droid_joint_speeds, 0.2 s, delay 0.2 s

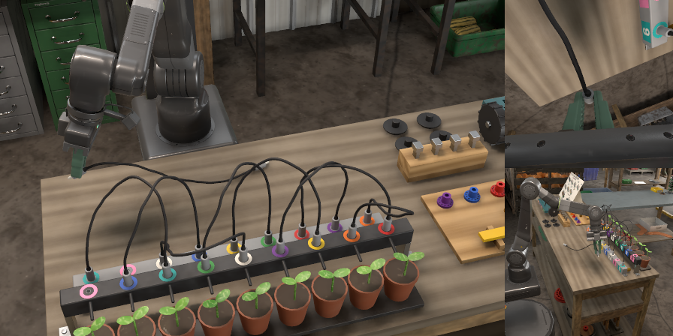R joints 19 21 80 -16 72 -87, 483 -271 168, 5 -29 -96, 95 -29 14, 12. Torso joints 279. Base. Camera 1504 -178 1056, -71 18 -68, 26 97 -1

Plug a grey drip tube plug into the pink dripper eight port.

[0.31, 0.75, -1.37, 0.88, 0.67, 0.06, 1.00, 0.000, 0.000, 0.000, 0.00]
